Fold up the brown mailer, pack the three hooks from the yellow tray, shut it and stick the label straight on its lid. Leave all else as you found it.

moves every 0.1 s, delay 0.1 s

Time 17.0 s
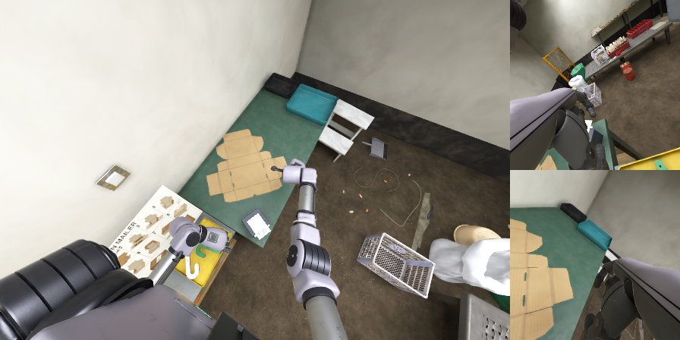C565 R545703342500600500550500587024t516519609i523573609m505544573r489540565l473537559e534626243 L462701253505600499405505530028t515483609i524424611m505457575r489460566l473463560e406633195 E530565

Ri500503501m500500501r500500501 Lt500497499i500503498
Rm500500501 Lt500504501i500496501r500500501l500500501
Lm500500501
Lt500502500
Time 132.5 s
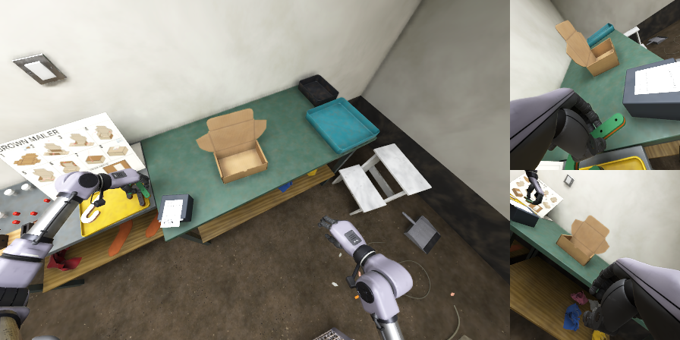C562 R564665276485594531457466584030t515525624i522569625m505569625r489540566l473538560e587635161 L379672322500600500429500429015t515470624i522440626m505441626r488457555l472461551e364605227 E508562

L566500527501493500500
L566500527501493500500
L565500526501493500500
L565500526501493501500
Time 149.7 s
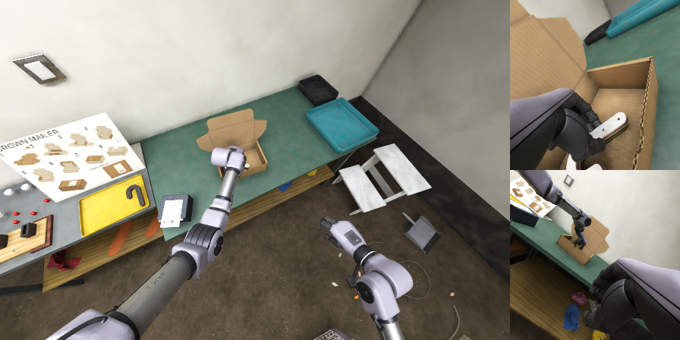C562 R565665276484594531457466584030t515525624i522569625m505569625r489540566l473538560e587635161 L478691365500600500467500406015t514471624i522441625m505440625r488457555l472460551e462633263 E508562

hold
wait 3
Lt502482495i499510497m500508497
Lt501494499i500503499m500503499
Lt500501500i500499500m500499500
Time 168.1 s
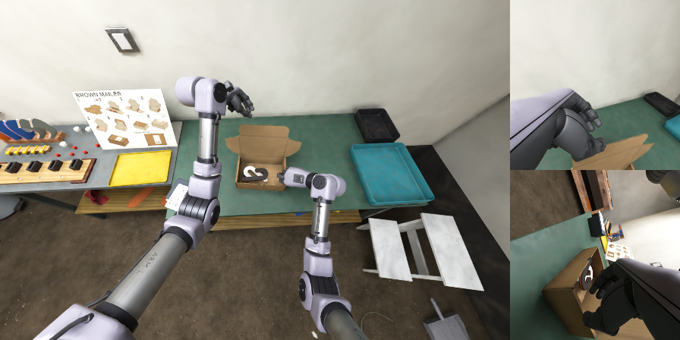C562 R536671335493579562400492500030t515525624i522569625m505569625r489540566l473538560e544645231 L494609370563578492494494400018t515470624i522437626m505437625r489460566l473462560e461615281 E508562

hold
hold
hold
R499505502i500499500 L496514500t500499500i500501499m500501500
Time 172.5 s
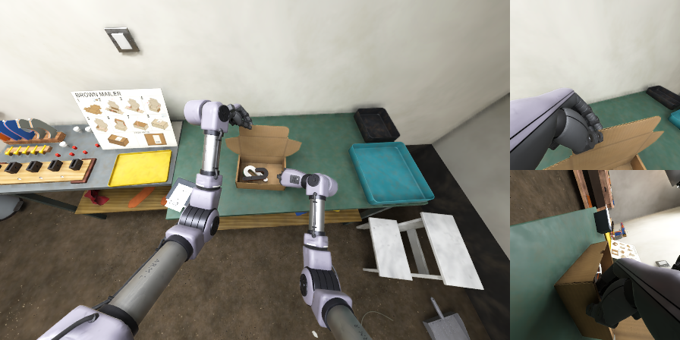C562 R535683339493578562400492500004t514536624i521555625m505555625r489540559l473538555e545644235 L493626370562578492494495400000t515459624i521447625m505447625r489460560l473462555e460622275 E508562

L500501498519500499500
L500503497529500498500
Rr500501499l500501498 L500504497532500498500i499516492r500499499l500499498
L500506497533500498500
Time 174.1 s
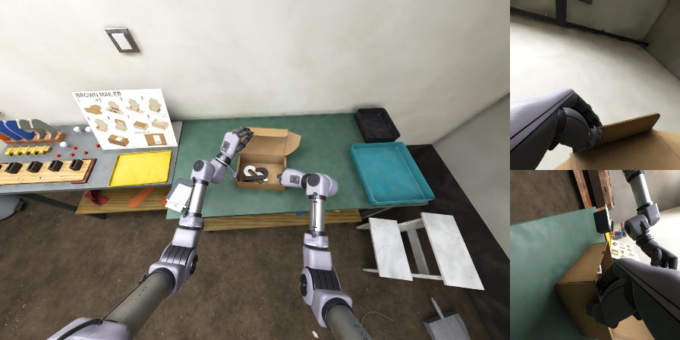C562 R535683339493578562400492500003t514536624i521555625m505555625r488542556l472540551e545644234 L493641368567527569497594466000t516455623i521443626m505443627r488457556l472460551e441644250 E508562

L500519494515500499500
L500520493515501498500
L500519494515501499500
L500518494513500499500t506470482i499515493m500524487
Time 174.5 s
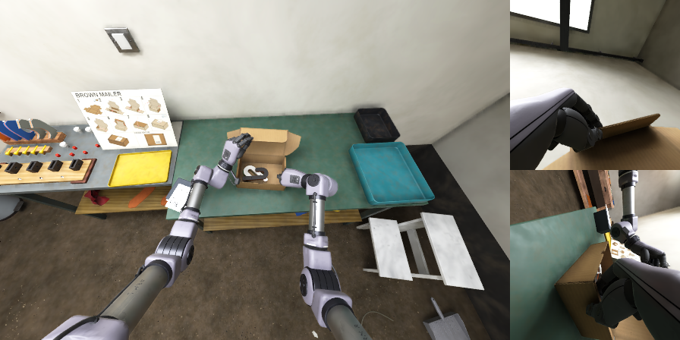C562 R535683339493578562400492500003t515536624i521555625m505555625r488542556l472540551e545644234 L493647366567510573499599488000t516456623i521444626m505441627r488457556l472460551e439640257 E508562

L500509495503500500500
L500499496491501501500
L500494496485501501500t507469482i499514495
L500491498484501501500
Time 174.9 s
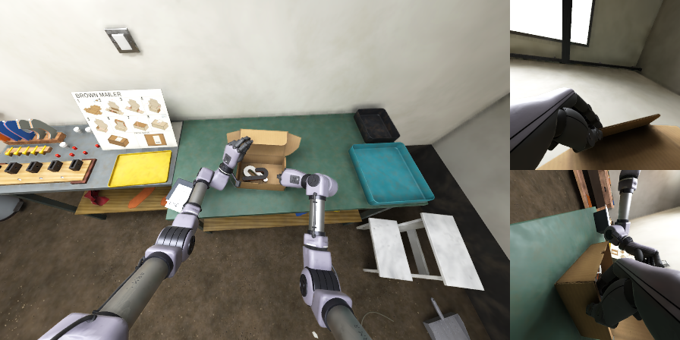C562 R535683339493578562400492500003t515536624i521555625m505555625r488542556l472540551e545644234 L493648365567503574500600496000t516456623i521444625m505441627r488457556l472460551e439638260 E508562

L500490499484501501500
L501489499483500501500
L501489498483500501500t507468481i499514494m500523488
L501488498484500501500
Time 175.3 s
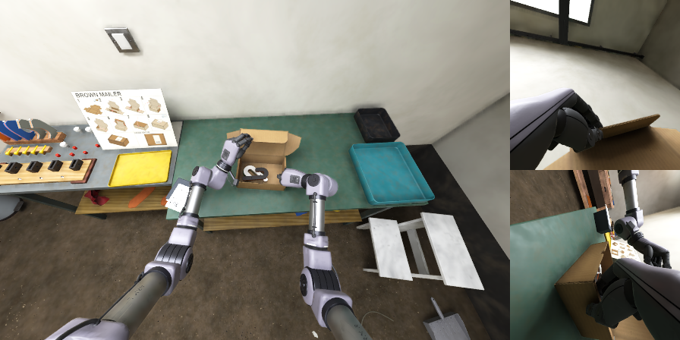C562 R535683339493578562400492500003t515536624i521555625m505555625r488542556l472540551e545644235 L493644364568520571498597475000t516456623i521444626m505442627r488457556l472460551e438644249 E508562

L501488498484500501500
L501487498484499500500
L500487497485499500500
L500487497485499501500
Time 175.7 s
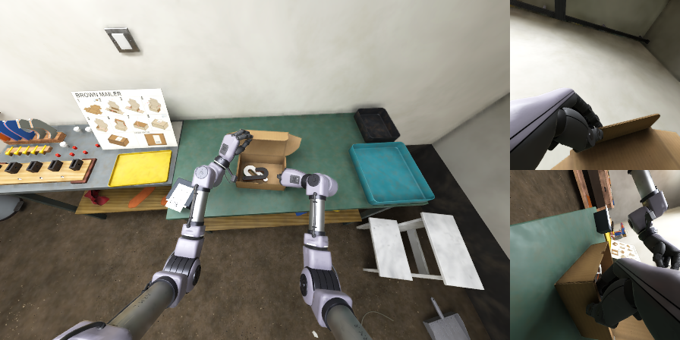C562 R535683339493579562400492500003t515536624i521555625m505555625r488542556l472540551e545644235 L493638363567537564497588453000t517456623i521444626m505443626r488457556l472460551e448647241 E508562

Rt506532485m500481489r500501500 L500492498488499501500
hold
L500501500
hold
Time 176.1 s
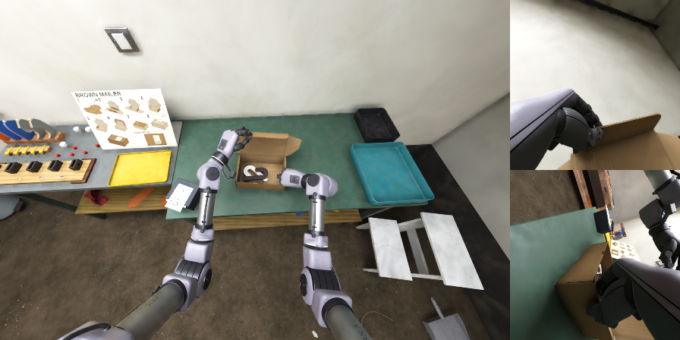C562 R535683339493579562400492500004t515536624i521555625m505555625r488543556l472540551e545644235 L493635362566545560496582443000t517455623i521443626m505444626r488457556l472460551e453647240 E508562

Lt507469481m500521488
hold
hold
hold
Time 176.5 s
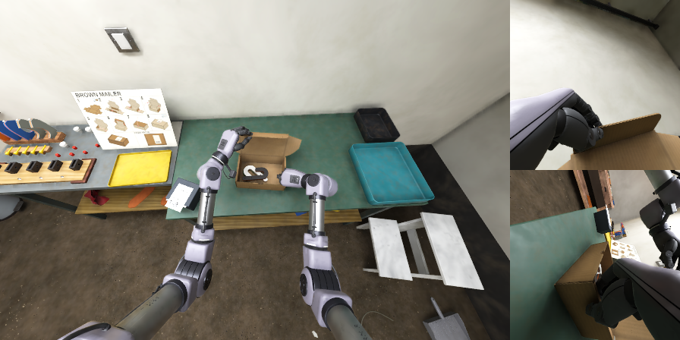C562 R535683339493578562400492500004t515536624i521555625m505555625r488543556l472540551e545644235 L493635362566545560496582443000t518455623i521443626m505444626r488457556l472460551e453646240 E508562

Rt503522491i499489495m500487493 L500502499t504479489i499510496m500514493
R501499500t501505499i500497499m500497499 Lt501495498i500502499m500504499
R500498500t500499500i500501500m500501500 Lt500501500i500499500m500499500
L501502498
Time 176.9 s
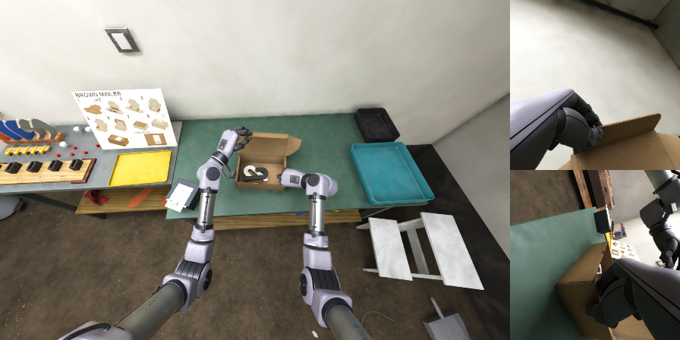C562 R535683339493578562400492500005t515536624i521555625m505555625r488543556l472540551e545643235 L492634362566545560496582443000t518456623i521443626m505443627r488457556l472460551e453647240 E508562

R500498499i500501500 L501502498t500501500m500500499
R500496498t500500499m500501500 L499500496i500499500m500500499
R500485493t500497499i500503499m500503499 L492493486t500503500i500496500m500497500
R501474489501499500500t500493500i501508499m500509499r500498504l500499503 L485486475502501502500t499509500i501493499m500493499r500502504l500501503
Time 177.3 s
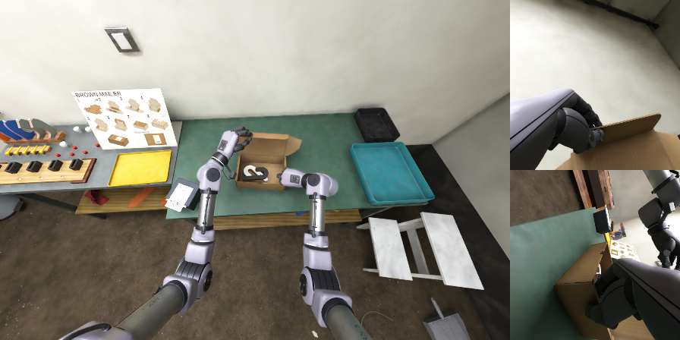C562 R535681339493579562400492500009t515534624i521557626m505557626r488543556l472540551e544644234 L492635360566545560496581442002t518458623i521441626m505441627r488457556l472460551e453647238 E508562

R508466490506497499500t500490501i501511500m500511500r500499505l501498505 L480489474507504510500t498515501i501492499m500491499r500503506l500501504
R518464497512494499500t500490501i501512501m500512501r500499505l501498506 L479496482512508519500t498516501i501491500m500491499r500502507l500501505
R527462505517492499500t500490500i501511500m500511500r500499505l500499505 L481501491515510524500t498514501i501490500m500491500r500501506l500501505
R534460510520491499500t500489500i501511500m500511500r500499504 L483505495517510525500t499512501i501490500m500490500r500500504l500501504
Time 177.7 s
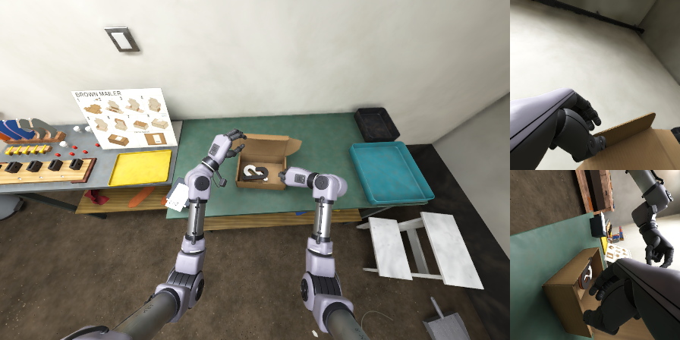C562 R538669336491573568400493495028t515525624i522568625m505568625r488542561l473538555e547645231 L485631352563549560482585450024t516471624i522433625m505432625r489460561l473461554e445649234 E508562

R536461511522490498500t500489500i501511500m500511500r500499504l500500502 L484507496517510525500t499512500i501489500m500490500r500500503l500501503
R533465511521490498500t500488500i501511500m500511500 L484508497516510524500t500512500i501489500m500489500l500501502
R522477508514493499500t500488500i501511500m500511500 L483507497516510525500t500512500i501489500m500489500
R509491504t500488500i501511500m500511500l500500501 L483507497517510525500t500512500i501489500m500489500
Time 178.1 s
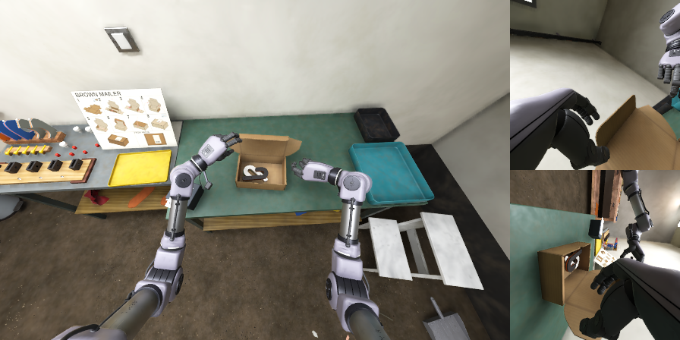C562 R553651341482549585402500479058t515510624i524583625m505583625r489541566l473538559e569643231 L477635350552555565443579478055t515487624i524418625m505418626r489460566l473462559e426647238 E508562

R500500500501500501500t500489500i501511500m500511500 L483508497517510525500t500512500i501489500m500489500
Rt500492500i501509500m500509500 L483509497516510525500t500511500i501490500m500490500
L485509497516509525500
Ri500502500 L485508497516509525500
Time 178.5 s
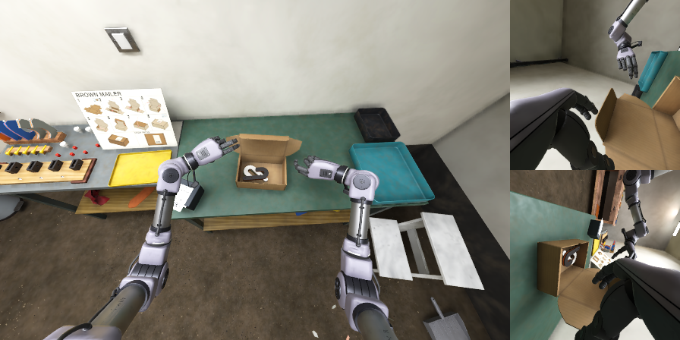C562 R553650342480547586402500478082t515498624i525595625m505595626r489541566l473538560e569643231 L471637349542556571420559501080t515500625i525405626m505406626r489460566l473463559e420645240 E508562

L484508496516510525500
L483508496516510525500
L484508496516509524500
L485508497515509523500
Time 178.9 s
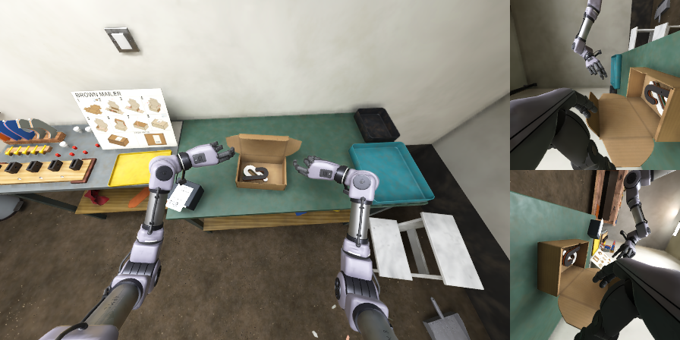C562 R553650342481547586402500478086t515496624i525597625m505597626r489541566l473538560e569643231 L464641348533552579406525523086t515504625i525403626m505403626r489460566l473463559e415643241 E508562

L490506498509506515500
hold
L500500500500500501500
hold
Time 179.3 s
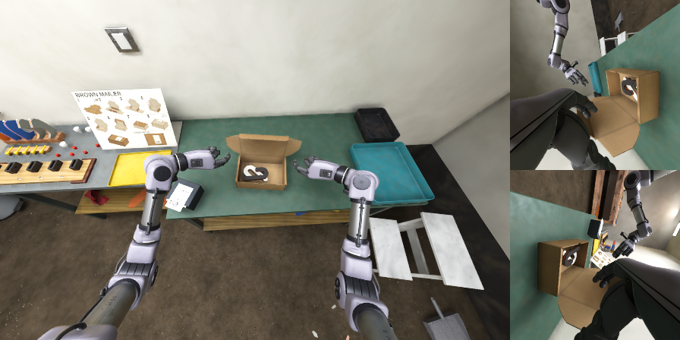C562 R553650342481547586402500478086t515496624i525597625m505597626r489541566l473538560e569643231 L459643347530547583406500533086t515504625i525403626m505403626r489460566l473463559e413643241 E508562

hold
hold
R496500513499500500500 L505512515
R492501526499501500500 L511524528499501500500
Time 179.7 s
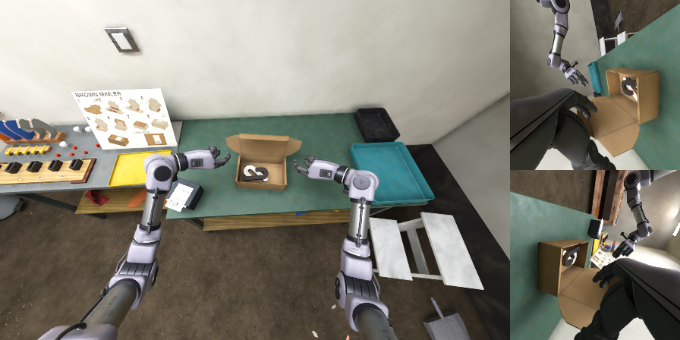C562 R553650342481547586402500478086t515496624i525597625m505597626r489541566l473538560e569643231 L459643347529547583406500533086t515504625i525403626m505403626r489460566l473463559e414643241 E508562

R490504534499501500500 L516525535
R490509532 L515520531
R489514528 L515519527499500500500
R487516528 L516518526
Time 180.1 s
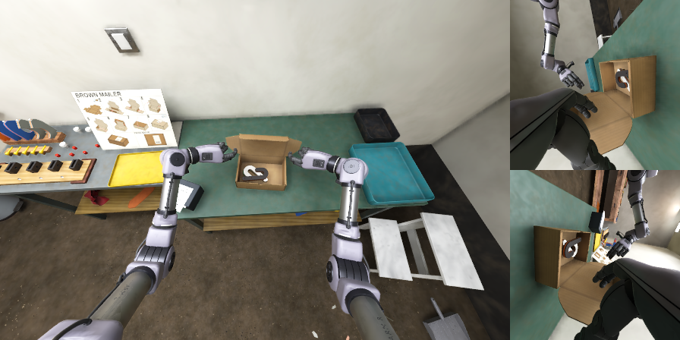C562 R549654356481548586402499479086t515496624i525597625m505597626r489541566l473538560e562637245 L466654362531548582406501534086t515504625i525403626m505403626r489460566l473463559e427641253 E508562

R487515528 L516515526
R488512524 L515513521
R493507513 L509507512
L504503503
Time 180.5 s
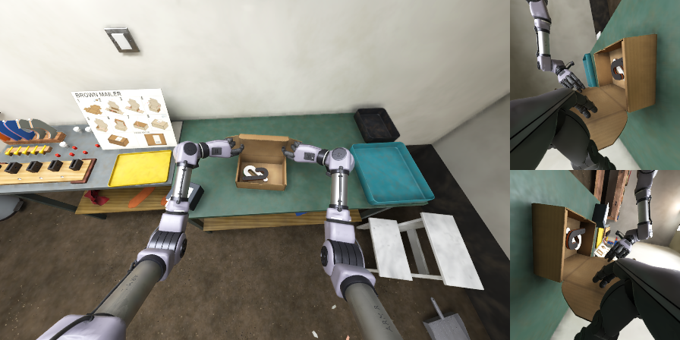C562 R544659365481548586402499479086t515496624i525597625m505597626r489541566l473538560e559632252 L472659370531548582406501535086t515504625i525403626m505403626r489460566l473463559e433638260 E508562

R500501499
hold
hold
hold
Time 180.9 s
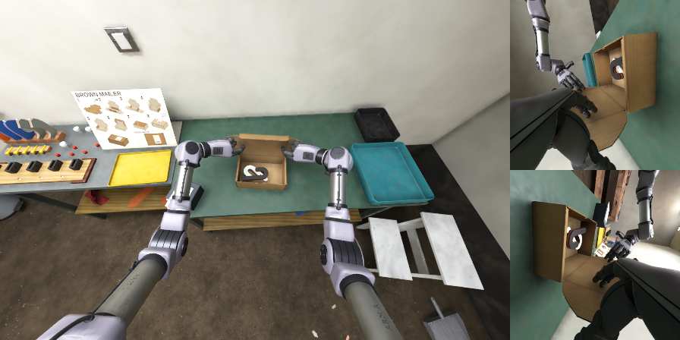C562 R544659365481548586402499479086t515496624i525597625m505597626r489541566l473538560e559631253 L472659370530548582406501534086t515504625i525403626m505403626r489460566l473463559e434637261 E508562

hold
R499500500t500502500i500498500m500499500 L501500500t500499500i500501500m500501500
R497500501t500505500i499494500m500495500 L502500501t500495500i500505500m500505500
R496501502t500508500i499491500m500492500 L504500501t500492500i499508500m500508500
R496501500500501500500t500510500i499490500m500490500 L504500499500499500500t500490500i499510500m500510500
